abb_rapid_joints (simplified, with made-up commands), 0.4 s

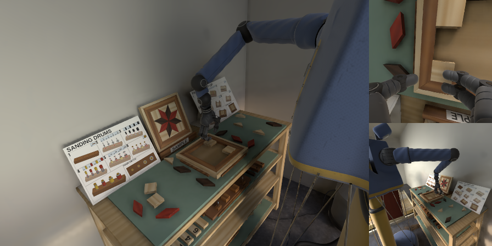R joints 91 41 -121 111 -72 -12 81, 638 -296 74, -4 -18 -98, 21 96 -18, 50, tips 0 -38 161, 15 34 160, -15 35 160. Torso joints 892. Camera 132 752 773, 49 -74 -46, -86 -51 -10
MoveAbsJ [91.0,41.1,-120.6,110.8,-71.9,-11.6,81.5], v10, fine, tool0;
g_MoveTo 49.5;
Set_thumb [0.0,-37.5,161.0];
Set_index [15.2,34.5,160.2];
Set_middle [-15.2,34.6,160.4];
Set_torso [891.9];

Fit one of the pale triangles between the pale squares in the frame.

MoveAbsJ [94.6,55.6,-124.9,111.6,-63.5,-10.0,61.4], v300, fine, tool0;
g_MoveTo 46.1;
Set_thumb [0.0,-36.1,160.7];
Set_index [15.2,32.5,159.7];
Set_middle [-15.2,32.5,159.9];
Set_torso [893.3];
